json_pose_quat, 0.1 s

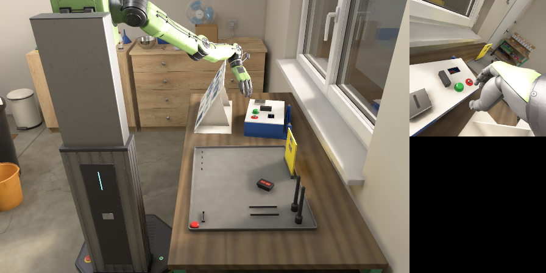R 351 -620 180, -5 -7 -100, -95 -32 7, 41, tips 15 19 124, 24 74 125, 6 75 125, -10 41 66. Base. Camera -1224 -445 825, 87 2 -49, 1 -100 -2
{"arm": {"position": [0.351, -0.620, 0.180], "rotation": [0.042, 0.811, -0.583, 0.002], "gripper": 0.041, "thumb": [0.015, 0.019, 0.124], "index": [0.024, 0.074, 0.125], "middle": [0.006, 0.075, 0.125], "ring": [-0.010, 0.041, 0.066]}, "base": [0.000, 0.000, 0.000]}

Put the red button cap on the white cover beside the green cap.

{"arm": {"thumb": [0.015, 0.018, 0.124], "middle": [0.007, 0.075, 0.125], "ring": [-0.010, 0.040, 0.065]}, "base": [-0.015, 0.000, 0.000]}
